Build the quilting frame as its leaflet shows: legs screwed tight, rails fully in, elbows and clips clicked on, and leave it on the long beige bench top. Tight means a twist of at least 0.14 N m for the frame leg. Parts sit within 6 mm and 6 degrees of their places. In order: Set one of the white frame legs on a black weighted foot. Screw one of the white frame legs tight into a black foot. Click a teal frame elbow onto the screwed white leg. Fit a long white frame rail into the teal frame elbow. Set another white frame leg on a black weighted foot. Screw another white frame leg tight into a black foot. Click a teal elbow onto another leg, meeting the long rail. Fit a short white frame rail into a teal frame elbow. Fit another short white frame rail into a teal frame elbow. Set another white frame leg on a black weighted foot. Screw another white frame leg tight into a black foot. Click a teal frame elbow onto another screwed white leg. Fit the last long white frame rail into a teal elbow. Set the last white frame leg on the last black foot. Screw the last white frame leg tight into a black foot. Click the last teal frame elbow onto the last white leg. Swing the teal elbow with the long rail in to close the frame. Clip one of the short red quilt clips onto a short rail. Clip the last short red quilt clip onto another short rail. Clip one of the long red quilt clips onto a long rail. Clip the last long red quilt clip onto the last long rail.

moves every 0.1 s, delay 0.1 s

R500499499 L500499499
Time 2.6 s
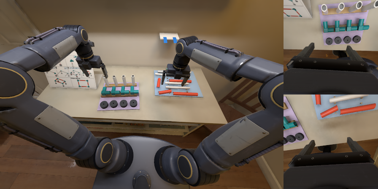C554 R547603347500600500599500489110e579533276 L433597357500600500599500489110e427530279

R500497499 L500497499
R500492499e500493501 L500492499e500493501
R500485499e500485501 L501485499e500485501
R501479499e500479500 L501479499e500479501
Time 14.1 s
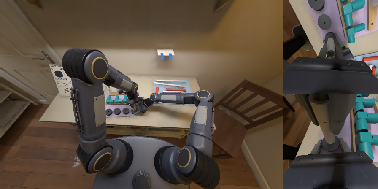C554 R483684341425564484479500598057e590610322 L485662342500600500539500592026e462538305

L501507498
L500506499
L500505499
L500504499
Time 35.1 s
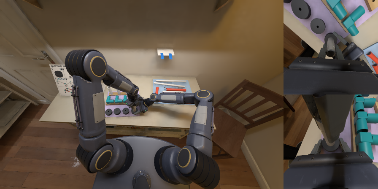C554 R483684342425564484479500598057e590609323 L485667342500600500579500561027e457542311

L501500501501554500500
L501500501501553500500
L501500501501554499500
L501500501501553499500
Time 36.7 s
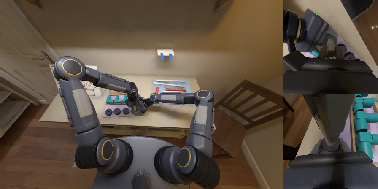C554 R483684342425564485480500598057e590609322 L485668342500600500419500441027e430557321

L501500500500555500500
L501501500500555499500e487515505
L501501499501554499500
L501500499501552499500
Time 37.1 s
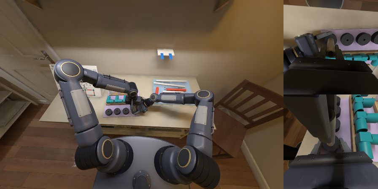C554 R483684342425564485480500598057e590609322 L485668342500600500402500517027e426562323

L501500499500534499500
hold
L501500498500503500500
hold
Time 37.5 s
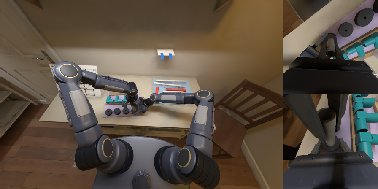C554 R483684342425564485480500598056e590609322 L485667342500600500421500561027e423564324

R500499498500498500516
hold
hold
hold
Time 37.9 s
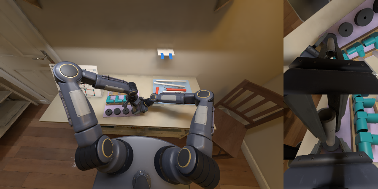C554 R483684341425564484479500598064e590609322 L485667342500600500422500562027e423564324

R500500500
R500500500500500500500
R501498500 L500500499500500500516
R507493501
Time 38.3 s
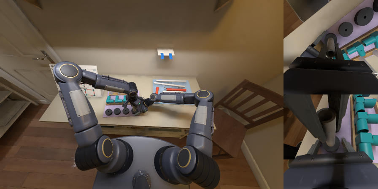C554 R483684341425564484479500598072e590610322 L485667342500600500422500563026e423564324

R515487502 L500499499
R524482502500501499500e520489489 L501491499
R531479500499502497500 L500481499500499500500
R541480495499505494500 L498471500500498500500e492488487
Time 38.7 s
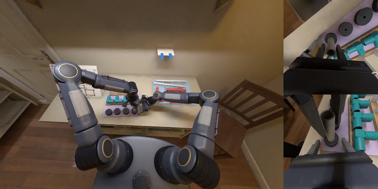C554 R491679342426565485480500598072e595607320 L485665342500600500422500563043e423564323

R547482491499507491500 L493468501500496500500
R550483488498508489500 L486476503500490500500
R550483488498508489500 L479488507500484500504
R550484488498508488500 L475498509500482500500
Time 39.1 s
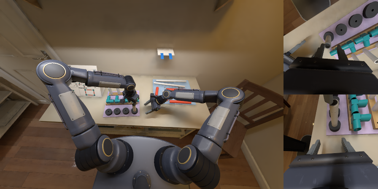C554 R511670339434575491491504599072e606589310 L481654343500600500416500554047e419557316

R550484488498508488500 L475502508500482500500
R550483488498508489500 L475504508500482500500
R552483487498508489500 L474504508500482500505
R550483487498508489500 L475504508500482500500
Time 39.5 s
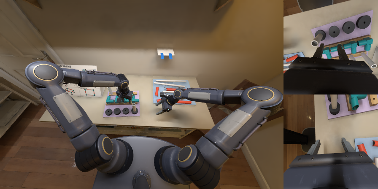C554 R533663334447584496504507600072e611570295 L470655347501600500404501529051e415555312

R552483487498508488500 L474504508500482500500
R552483487498508488500 L474504508500482500500
R552483487498509488500 L474503509500481500504
R551483487499508488500 L475503508500482501500
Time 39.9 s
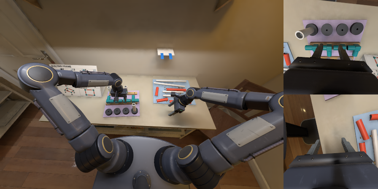C554 R555656329461592500518508598072e611555279 L459657351501600500400501502056e411554308

R552482487499508488500 L475504508500482501500
R552482487498508488500 L474504508500482500500
R552482487498509489500 L474503508501482500504
R551482487498508489500 L475503508501482500500
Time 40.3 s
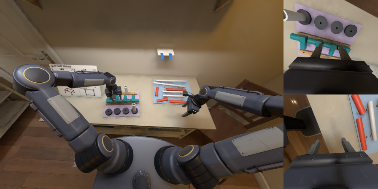C554 R577649324478598502531506595072e605544264 L448659355500600500403500475060e409554306

R551482487498508488500 L475504508500482500500
R547484488498508489500 L475504509500482500500e492506499
R542485489499507491500 L475504508500482500504
R531489491499505493500 L475503508500482500500
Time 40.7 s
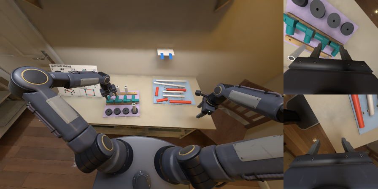C554 R598642319494600501543502590072e599537255 L438661359501600500414501450064e406556305

R521492493499503495500 L475504508500482501500
R510496497 L478508507500484501500
R504498498500501499500 L482513506500487500500
L490515503500493500500
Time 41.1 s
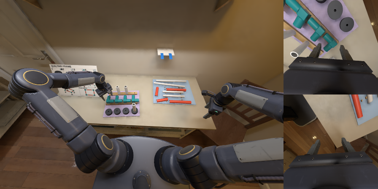C554 R606639317499600500547500588072e596535253 L428664363500600500429500430063e404558305

R500500499500500499500 L496514501
L500509499
L500503499501500500500
hold
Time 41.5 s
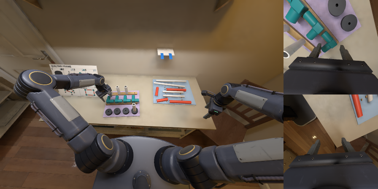C554 R606639316500600500547500588072e596535253 L426669363500600500432500427063e403561307

hold
hold
L500507499
L499515498499499500500
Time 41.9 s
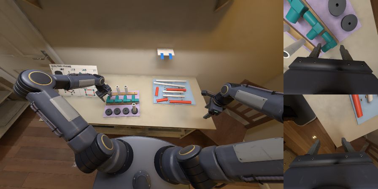C554 R606639316500600500547500588072e596535253 L426669364500600500432500427063e403561307

L499520498
L500522499500500500500
L500520499
L500515499
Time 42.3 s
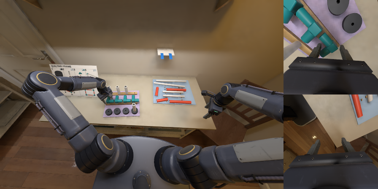C554 R606639316500600500547500588072e596535253 L426678363500600499432500427063e402565311

L500508498
L500502499
hold
L500499499500500500460
L500499499500500500460
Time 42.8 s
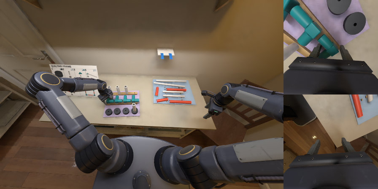C554 R606639316500600500547500588072e596535253 L426681363500600500432500427063e402568312

L500499499500500500460
hold
L500499499500500500460
L500499499500500500490
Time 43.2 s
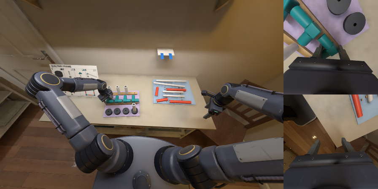C554 R606639316500600500547500588072e596535253 L426681363500600499432499427050e402568312

L500499500500500500490
L500499500500500500490
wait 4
L500490499
L501480499
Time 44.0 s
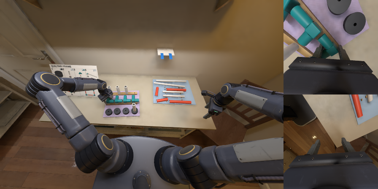C554 R606639316500600500547500588072e596535253 L426681363500600499432499427050e402568313

L503471498501498500500
L508468496501496500500
L520471492500491500500
L532478489499485500500
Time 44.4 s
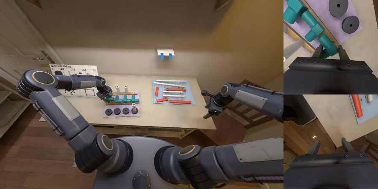C554 R606639316500600500547500588072e596535253 L427671363500600500434500425050e404561308

L538482487499482500500
L539483486500481500500e517485499
L539483486500481500500e516486499
L539483487500481500500
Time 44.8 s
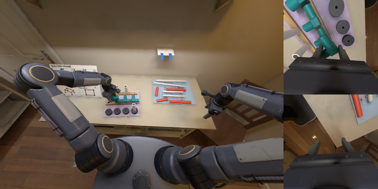C554 R606639316500600500547500588072e596535253 L442662358500600500455500411050e411553307

L540483486500481500500
L540483486500481500500
L539483486500481499500
R499499499 L538484486500481499500
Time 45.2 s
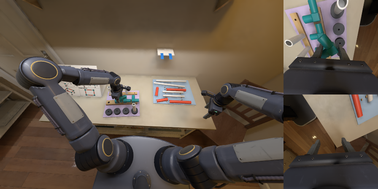C554 R606639316500600500547500588072e596535253 L459655352499600500482500402050e420547306

L539484486500481500500
L538484487500481500500
L535486488500483500500
L530489489500485499500
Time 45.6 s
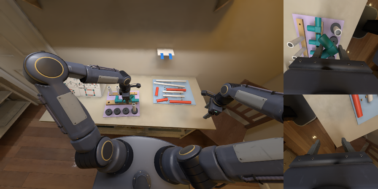C554 R606639317500600500547500588072e596535253 L476648347499600500510500401050e428543306

L519499492499490499500
L507508496
L501508499500499500500
hold
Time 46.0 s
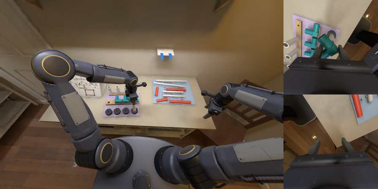C554 R606639317500600500547500588072e596535253 L485648344500600499525499403050e434542308

L500499499
hold
hold
hold
L499504498
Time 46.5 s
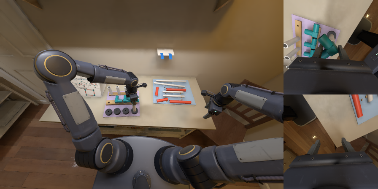C554 R606639317500600500547500588072e596535253 L485648344500600500525500403050e434542308

L499508498
L499510498
L499510499
L499510499500500499500
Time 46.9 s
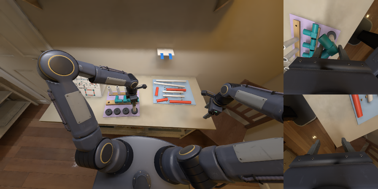C554 R606639317500600500547500588072e596535253 L485652343500600500525500403050e435543310

L499509499
L500508499
L500507499
L499505499
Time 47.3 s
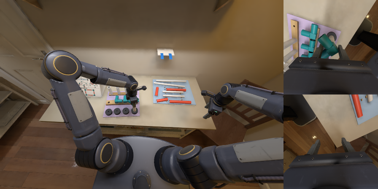C554 R606639317500600500547500588072e596535253 L485656344500600500525500403050e435545312

hold
hold
hold
L500499498
L500493498
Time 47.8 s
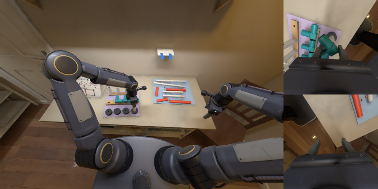C554 R606639317500600500547500588072e596536253 L485656344500600500525500403050e435545312

L500487498
L499482499
L499483499500500500500
L499486500
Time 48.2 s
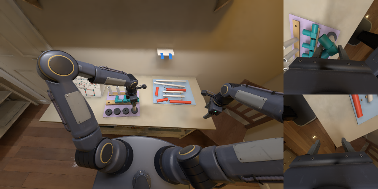C554 R606639316500600500547500588072e596535253 L485651343501600499525499403050e434543309

L500491500
hold
hold
hold
L492495502500496500500
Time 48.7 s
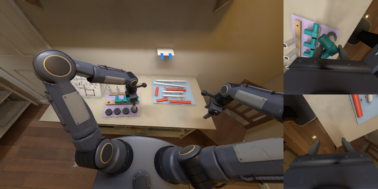C554 R606639316500600500547500588072e596535253 L485648343500600499525499403050e434542308

L484491505500491500500
L476487508500486500500e487497489
L472485509500483500500
L470485510500483500500
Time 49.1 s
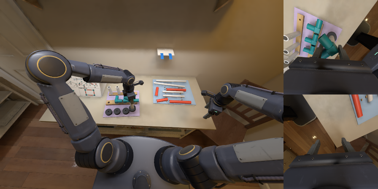C554 R606639316500600500547500588072e596535253 L479646346501600499537499407050e430541305

L470484511500483500500
L469484511500482501500
L470485510500482501500
L470485510500482500500
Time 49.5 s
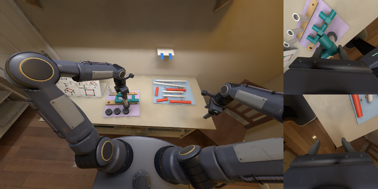C554 R606639316500600500547500588072e596535253 L466639351501600499560499420050e426539298

L469484511500482500500
L469484510500482500500
L470484510501483500500
L471484510501483500500
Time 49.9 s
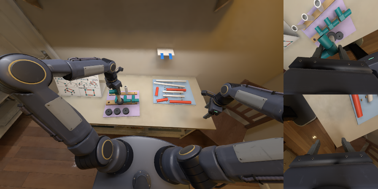C554 R606639316500600500547500588072e596535253 L453633355501600499579499439050e424537294

L471485510500483500500
L478488508500487500500
L484491505500491501500
L492494502500495501500
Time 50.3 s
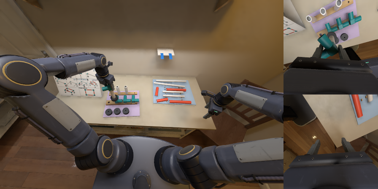C554 R606639316500600500547500588072e596535253 L442628360501600500591499459050e422537291

hold
hold
hold
hold
B501500500
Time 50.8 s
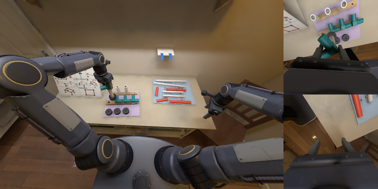C554 R606639316500600500547500588072e596535253 L440627361500600500593500463050e422537291

B509496504
B523491511
B536486517
B540485519
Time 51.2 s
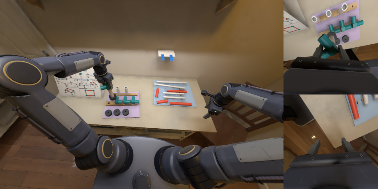C554 R606639317501600500547499588072e596535252 L440627361500600500593500463050e422537292

B534487516
B521492510
hold
hold
